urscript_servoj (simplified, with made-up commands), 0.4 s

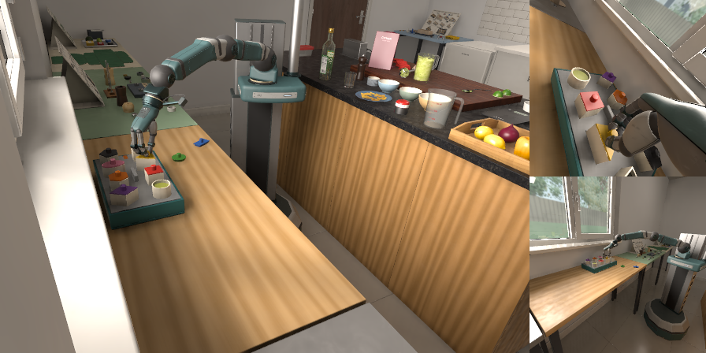R joints 37 68 34 40 3, 706 -470 114, 2 2 -100, 77 -63 1, 8, tips 15 35 124, 24 58 125, 6 58 125. Torso joints 635. Base. Camera 1838 -310 643, -86 17 -48, 16 99 5
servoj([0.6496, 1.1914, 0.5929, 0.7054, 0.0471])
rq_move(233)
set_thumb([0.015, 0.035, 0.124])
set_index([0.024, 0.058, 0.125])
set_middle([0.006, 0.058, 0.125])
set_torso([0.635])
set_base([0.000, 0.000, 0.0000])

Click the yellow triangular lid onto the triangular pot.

servoj([0.6499, 1.1981, 0.6042, 0.6869, 0.0468])
rq_move(255)
set_thumb([0.015, 0.038, 0.124])
set_index([0.023, 0.055, 0.124])
set_middle([0.006, 0.056, 0.125])
set_base([0.000, 0.000, -0.0001])
